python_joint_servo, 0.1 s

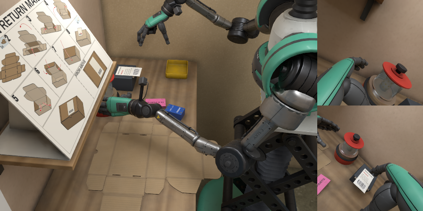R joints 32 43 -10 111 50 -88 8, 512 -270 241, 0 0 -100, 96 29 0, 96, tips 15 -12 123, 23 106 124, 6 106 125, -10 40 66, -21 39 60. L joints 22 11 -33 84 -10 -21 104, 622 -4 127, 49 -80 -35, -86 -50 -7, 96, tips 15 21 118, 21 -115 119, 4 -116 120, -12 -116 116, -28 -113 96. Torso joints 319. Base. Camera 238 883 839, 17 -76 -62, -98 -22 0
right.servo_j([0.555, 0.754, -0.181, 1.932, 0.867, -1.535, 0.137])
right.gripper.move(0.096)
right.move_thumb(0.015, -0.012, 0.123)
right.move_index(0.023, 0.106, 0.124)
right.move_middle(0.006, 0.106, 0.125)
right.move_ring(-0.010, 0.040, 0.066)
right.move_little(-0.021, 0.039, 0.060)
left.servo_j([0.390, 0.194, -0.568, 1.467, -0.169, -0.369, 1.812])
left.gripper.move(0.096)
left.move_thumb(0.015, 0.021, 0.118)
left.move_index(0.021, -0.115, 0.119)
left.move_middle(0.004, -0.116, 0.120)
left.move_ring(-0.012, -0.116, 0.116)
left.move_little(-0.028, -0.113, 0.096)
torso.move(0.319)
base.move(0.000, 0.000, 0.000)

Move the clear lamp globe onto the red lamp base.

left.servo_j([0.360, 0.007, -0.410, 1.336, -0.316, -0.235, 1.861])
left.move_thumb(0.015, 0.021, 0.117)
left.move_index(0.021, -0.114, 0.119)
left.move_middle(0.004, -0.116, 0.121)
left.move_ring(-0.012, -0.116, 0.117)
left.move_little(-0.029, -0.113, 0.096)
